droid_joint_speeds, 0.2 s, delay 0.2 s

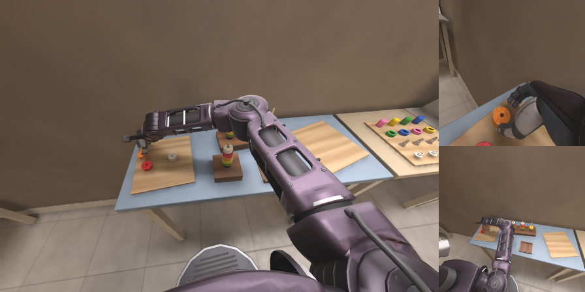R joints 89 1 -105 75 65 -40 77, 542 202 908, -13 35 -93, 94 35 0, 38, tips 13 14 105, 20 65 106, 5 64 105, -8 34 55, -18 33 50. Torso joints 631. Base. Camera 127 -17 1348, 64 -13 -76, -20 -98 0

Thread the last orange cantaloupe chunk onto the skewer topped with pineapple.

[-0.11, -0.10, -0.03, -0.13, -0.07, 0.01, 0.00, 0.52, 0.000, 0.000, 0.000, 0.000, 0.000, 0.000, 0.000, 0.000, 0.000, 0.000, 0.000, 0.000, 0.000, 0.000, 0.000, 0.000, 0.000, 0.000, 0.00]
